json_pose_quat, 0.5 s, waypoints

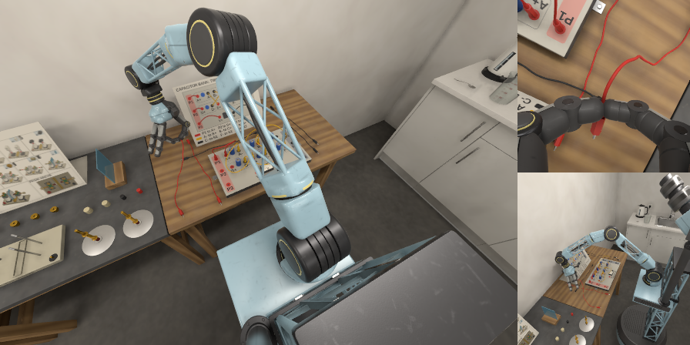R 710 234 147, -37 -10 -92, -43 90 7, 0, tips 0 -11 159, 30 123 159, 0 8 161, -30 126 155. Base. Camera 5 173 789, 51 -24 -83, -43 -90 0
{"arm": {"position": [0.710, 0.234, 0.147], "rotation": [0.196, 0.226, -0.954, 0.009], "gripper": 0.000, "thumb": [0.000, -0.011, 0.159], "index": [0.030, 0.123, 0.159], "middle": [0.000, 0.008, 0.161], "ring": [-0.030, 0.126, 0.155]}, "base": [0.000, 0.000, 0.000]}

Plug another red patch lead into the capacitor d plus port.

{"arm": {"position": [0.622, 0.118, 0.227], "rotation": [0.392, 0.380, -0.827, 0.135], "thumb": [0.000, 0.004, 0.148], "index": [0.030, 0.127, 0.154], "middle": [0.000, -0.017, 0.143], "ring": [-0.030, 0.126, 0.156]}}
